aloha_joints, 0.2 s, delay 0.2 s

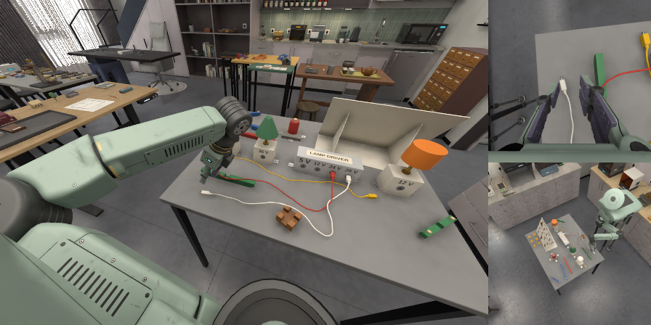R joints -101 111 76 125 86 102 -113, 523 300 88, -5 41 -91, 100 -1 -6, 35. Torso joints 568. Base. Camera 232 34 484, 67 31 -67, 41 -91 0
[-1.754, 1.933, 1.321, 2.181, 1.494, 1.786, -1.981, 0.29, 0.568, 0.000, 0.000, 0.000]

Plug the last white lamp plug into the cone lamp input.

[-1.770, 1.939, 1.360, 2.227, 1.495, 1.785, -2.229, 0.29, 0.568, 0.000, 0.000, 0.000]
